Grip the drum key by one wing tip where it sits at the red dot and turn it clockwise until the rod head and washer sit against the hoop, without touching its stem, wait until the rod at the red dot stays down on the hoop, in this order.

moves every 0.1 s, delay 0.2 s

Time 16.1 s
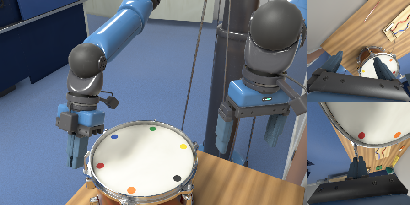C535 R454620366484590459577485438005e492553464 L543597356496600493402494479094e582568425

R495501511493541481500
R497501511493541481497
R499501511492541482500
R501501511492540483497
R503501511493538483509
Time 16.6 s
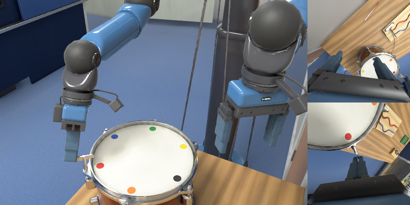C535 R451620372483590460501459409006e492561470 L543597356496600493402494479094e582568425

R505502510493537482500
R506502509492538482500
R508502508492539482500
R509502507493540482500
R510502505493539481500
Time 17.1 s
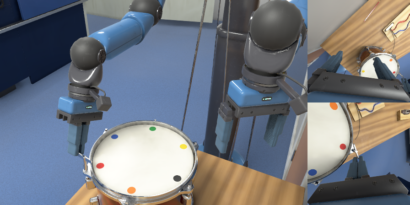C535 R454621378483590459429460442006e495569475 L543597356496600493402494479094e582568425

R510502503493536483500
R509502501494531485500
R507501500496525488500
R506501500497520490500
R504501500497516493509
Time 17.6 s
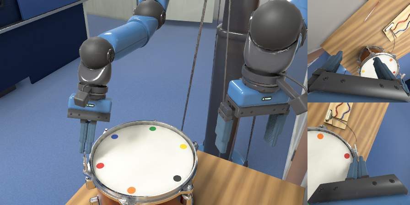C535 R459622379484590459401484502005e497572478 L543597356496600493402494479094e582568425

R503500500498512495500
R503500500499506497500
hold
R502500500500500500509
R502499499500499500500
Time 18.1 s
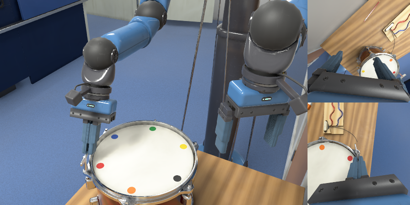C535 R460622379484590459402492521004e498572478 L543597356496600493402494479094e582568425

hold
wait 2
R501500500500500500540
R501500500500500500540
R501500500500500500540
R501500500500500500540
